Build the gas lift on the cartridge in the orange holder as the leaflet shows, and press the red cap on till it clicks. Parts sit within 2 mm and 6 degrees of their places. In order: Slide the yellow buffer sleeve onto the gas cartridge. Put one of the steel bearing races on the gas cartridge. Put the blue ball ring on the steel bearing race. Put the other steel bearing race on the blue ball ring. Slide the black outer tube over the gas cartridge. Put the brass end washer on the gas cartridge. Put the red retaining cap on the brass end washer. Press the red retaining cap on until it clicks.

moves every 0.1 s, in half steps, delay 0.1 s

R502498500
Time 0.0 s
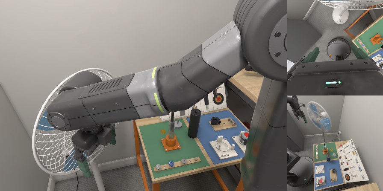C536 R465617338500600500544500590110e539515304

R502498498
R503500494 B502498500
R506500489 B504496500
R506498487 B506495500
R507498481 B507493500
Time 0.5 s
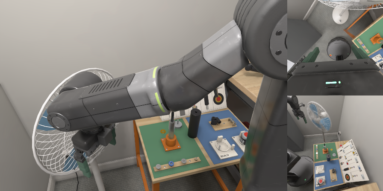C536 R465617338500600500544500590110e540515305

R508500477 B508492500
R512500475 B509491500
R512500474 B510490500
R511498469 B511489500
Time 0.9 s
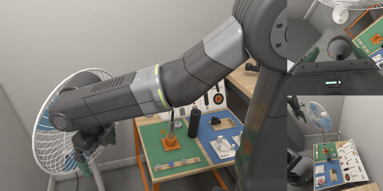C536 R465617337500600500544500590110e540514308

R512500472 B511489500
R512500472 B511489500
R510498471 B511489500
R510498471 B510490500
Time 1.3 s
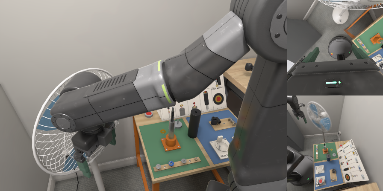C536 R465617338500600500544500590110e542513313

R510500475 B509491500
R510500477 B508492500
R509498481 B507493500
R506498487 B506495500
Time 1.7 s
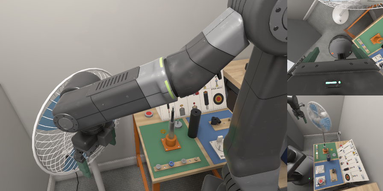C536 R465618337500600500544500590110e542513316

R503498490 B504497500
hold
hold
hold
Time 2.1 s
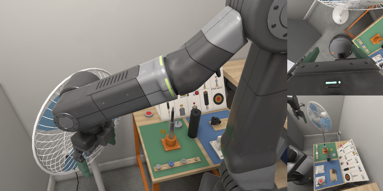C536 R465617337500600500544500590110e542513318

R502506500e500506500
R502520500e500522500
R500536500e500536500
R500546500e498544500
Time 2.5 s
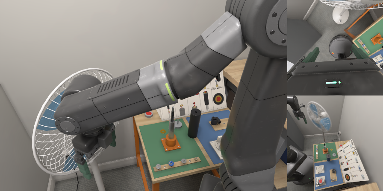C536 R465621337500600500544500590110e542515318

R500546500e498544500
R502538500e502542500
R502522500e504530501
hold
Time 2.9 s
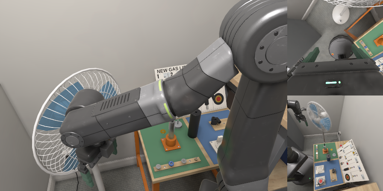C536 R465630337500600500544500590110e542524318

hold
hold
hold
hold
R510504516500502500460
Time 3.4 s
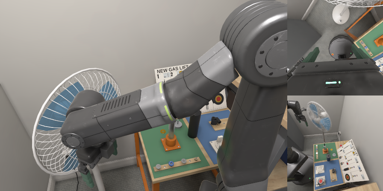C536 R465630337500600500544500590110e542525317

R519508533500504500460
R530512557500506500460
R537516576500508500460
R543518589500510500472
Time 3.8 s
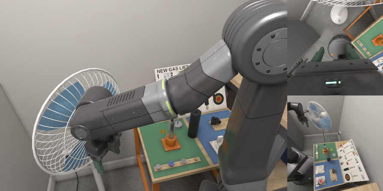C536 R470632348500600500548500588070e543525320

R547520592502512500500
R548520594502512500500
R548520594500510500500
R548520594500510500500
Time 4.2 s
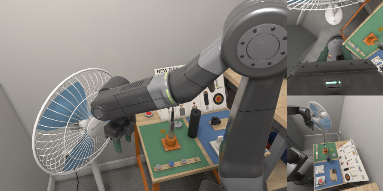C536 R480637368500600499555501584045e543526325

R548520594502510500500
R546520594502510498500
R546520594502512498500
R546522596502512500500
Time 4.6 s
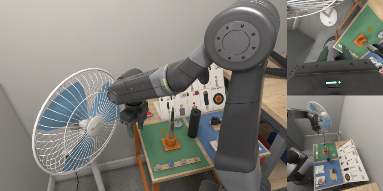C536 R490641388500600499561500579045e539527333

R546522596502510500500
R542522595502510500500
R538522597502512498500
R529522600502512498500
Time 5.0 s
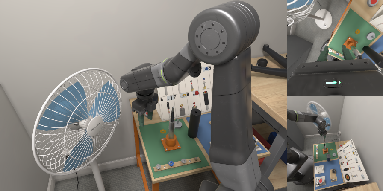C536 R499646409500600500567500574045e536531346

R519524600500512500500
R509526600500512500500
R501528601502512500500
R489528599502510500500
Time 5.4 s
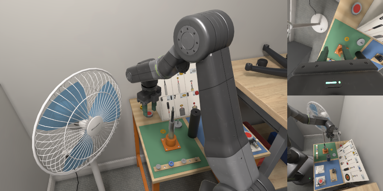C536 R502651428500600499573501568045e532536358

R479528598502510500500
R469528596502512500500
R464530594502512500500
R458528591502510500500
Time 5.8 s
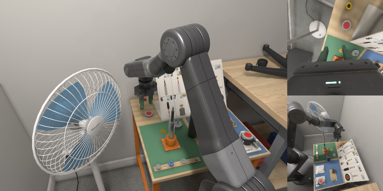C536 R497657449500600500578500562045e526548374

R456528588502510500500
R458528589500512500500
R460530589500512500500
R466534590502510500500
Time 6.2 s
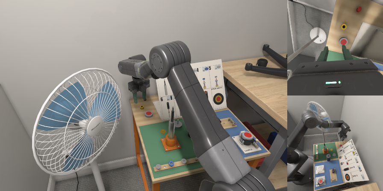C536 R486665471500600499584500555045e516570392

R477540584502510502500
R509552560502510502500
R535562534502510500500
R534554513
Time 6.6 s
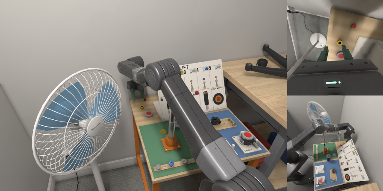C536 R486674485500600499587500549045e514584401

R516542502
R504522499
hold
hold
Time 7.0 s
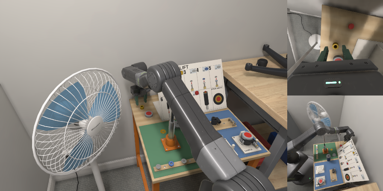C536 R489682486500600500588500548045e515588404

R501496496
R501500496
R503512494
R505528493
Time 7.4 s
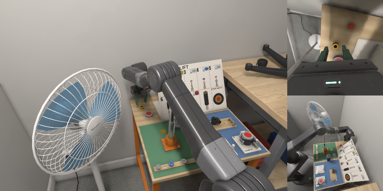C536 R489683486500600500588500548045e515588404

R505534493
R503532494
R502518498
R500504498
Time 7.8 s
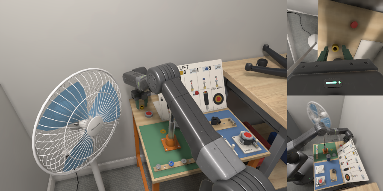C536 R490690485500600500588500548045e515590404

hold
hold
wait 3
R503496496
hold
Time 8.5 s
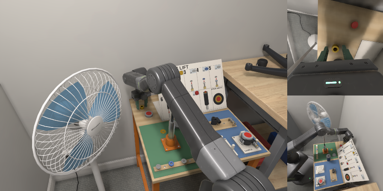C536 R490690485500600500588500548045e515591405

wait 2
R500498498500500500460
R500498498500500500460
R500498498500500500460
hold
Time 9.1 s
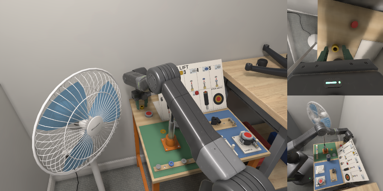C536 R490690484500600500588500548035e515591405

R500496498500500500476
hold
R500488498
R500472498
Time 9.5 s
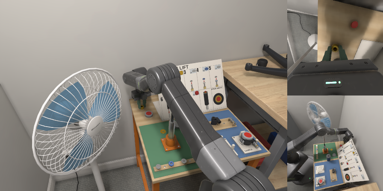C536 R490689484500600500588500548023e515590404

R490448499502502500500
R472426500
R463414492500504500500
R465410477500508500500
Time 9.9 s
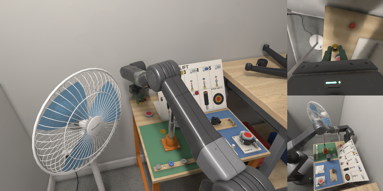C536 R485675484500600500589500546023e514585401

R485416453500508500500
R514428431500508500500
R537438419498506500500
R543440414498506500500
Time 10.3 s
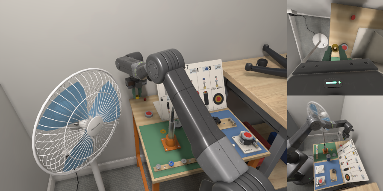C536 R486660472500600500591500541023e517567391

R543442414500508500500
R543442414500508500500
R546442412498506500500
R545442414498506500500
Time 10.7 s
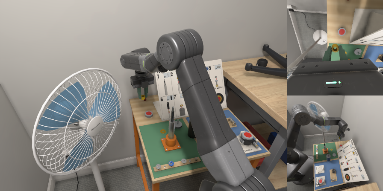C536 R494649456500600501593500537023e523553379

R543442414500506500500
R543442414500508500500
R547442416498508500500
R553444419498506500500
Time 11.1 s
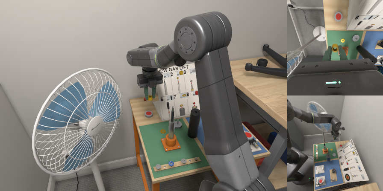C536 R505636436499600501595500531023e536536358

R557444420498506500500
R560444422500508500500
R563446429500508498500
R564450435498506498500
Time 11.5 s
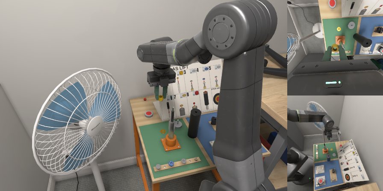C536 R518625420500600501597500526023e548527341

R557458446498504500500
R544468462500504500500
R528482478
hold
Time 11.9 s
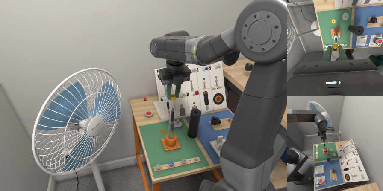C536 R527618411500600501597500523023e555524330

R500498498
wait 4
R500500500
hold
hold
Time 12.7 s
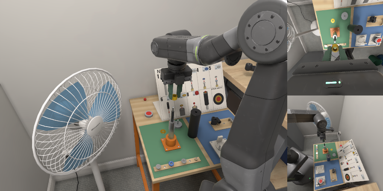C536 R527618411500600500597500523023e555524330

hold
R498516500
R498532500
R498540500
R500540500
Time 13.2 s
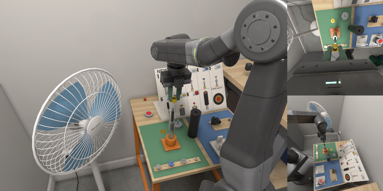C536 R527623411500600500597500523023e554525332

R500538500
R500534498
R498530498
R500528498
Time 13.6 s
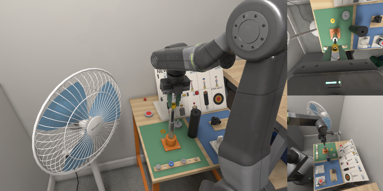C536 R527630412500600500597500523023e552525335

R500528500
R500530498
R500538498
R500546498
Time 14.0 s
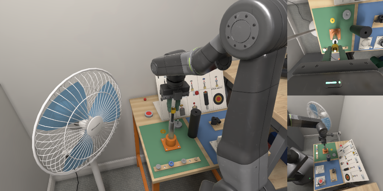C536 R527637412500600500597500523023e551526338

R500550498
R500548498
R500536498
R500526498
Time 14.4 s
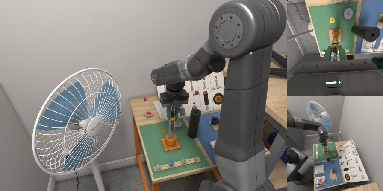C536 R527648412500600500597500524023e547528345

R500512498
hold
hold
R500500498500502500522
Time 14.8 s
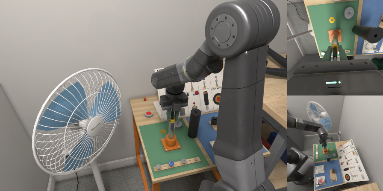C536 R527650412500600500597500524023e546529346

hold
R500498498500500500500
hold
hold
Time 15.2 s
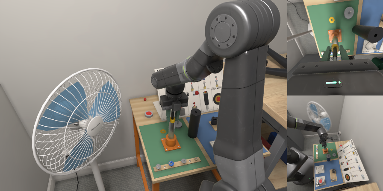C536 R527650411500600500597500523045e546529346

hold
R501500496
R503498480
R508492461
R516488432
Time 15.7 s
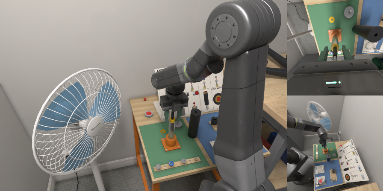C536 R527650410500600500597500523045e547528344

R518488410
R505506402
R483528409
R458554429
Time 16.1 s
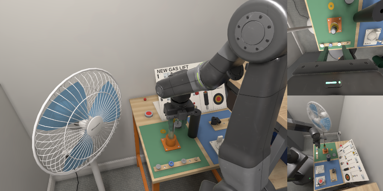C536 R529650391500600501597500523045e553525330

R441572451
R433582464
R434584468
R443584473
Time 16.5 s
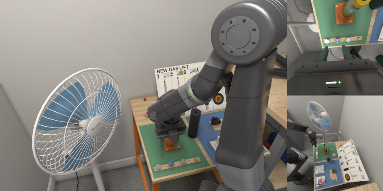C536 R519663381500600501597500523045e543527336

R457584479
R475574488
R492560497
R500546500
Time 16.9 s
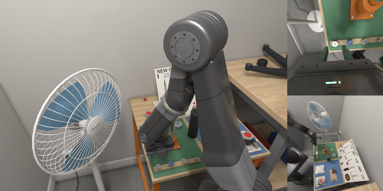C536 R510680377500600500597499523045e523535346

R502538500
R500522498
hold
hold
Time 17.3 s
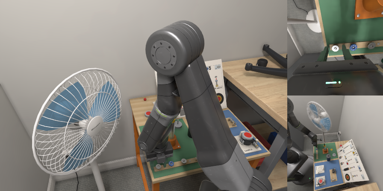C536 R509688377500600500597500523045e516541352

hold
R502500500500500500460
R502500500500500500460
R500500500500500500460
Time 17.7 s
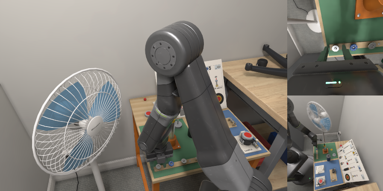C536 R510688377500600500597500523037e516541352

R500498498500500500463
hold
hold
R500496500
R500480500
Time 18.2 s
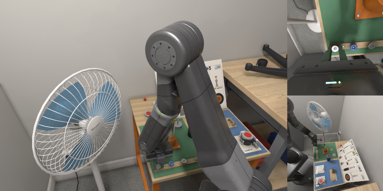C536 R509688377500600500597500523023e516541352

R502460500
R507434509
R511412520
R516398529
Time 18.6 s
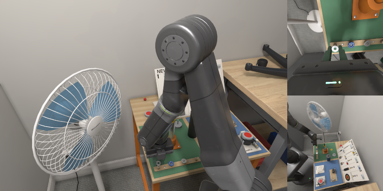C536 R510678378500600500597500523023e529533344

R519396533
R521396536
R520398539
R524402544
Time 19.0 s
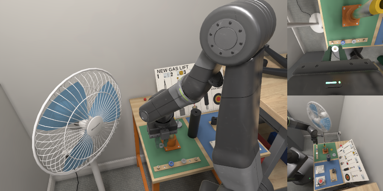C536 R513658385500600500597500523023e543527335

R527406551
R530410557
R531416563
R534424568
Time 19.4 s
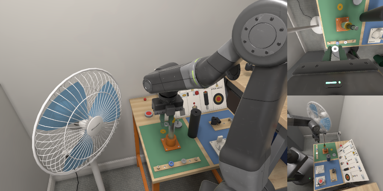C536 R520635397500600500597500523023e554524328

R534434568
R528452555
R519470537
R509486518
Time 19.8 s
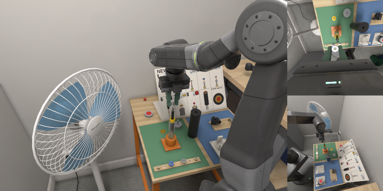C536 R526623410500600500597500523023e554525331

hold
hold
hold
hold
R498514500
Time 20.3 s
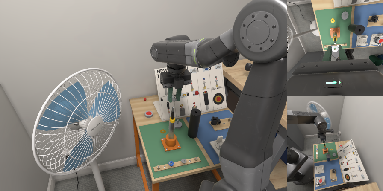C536 R527622411500600500597500523023e554525332

R498528500
R500534500
R500532498
R500526498
